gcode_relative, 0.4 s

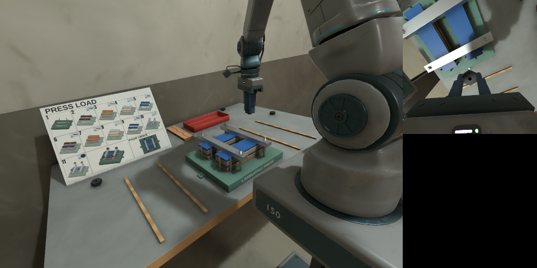R -98 -398 173, 0 0 -100, -30 -95 0, 30. Base. Camera 416 104 404, -45 -79 -42, -84 53 -10

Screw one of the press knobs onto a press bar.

G91 G1 X21.4 Y49.8 Z0.6 A0.2 B-0.2 C8.9 S15.5
